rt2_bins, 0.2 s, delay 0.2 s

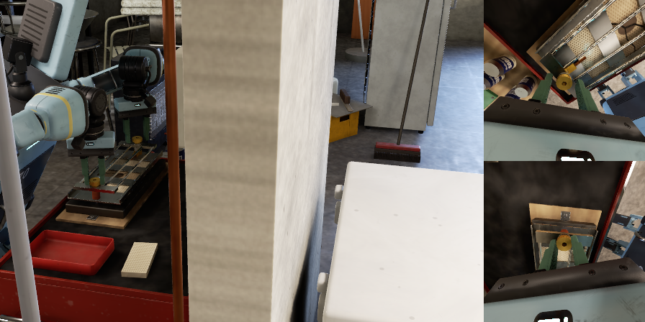R 379 -131 104, 0 1 -100, -94 -33 0, 26. L 376 164 105, 0 -1 -100, -78 -62 1, 45. Base. Camera 1052 -1462 798, -20 89 -40, 98 22 1

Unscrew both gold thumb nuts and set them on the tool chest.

0 128 128 128 128 128 128 220 128 128 128 128 128 128 226 128 128 128
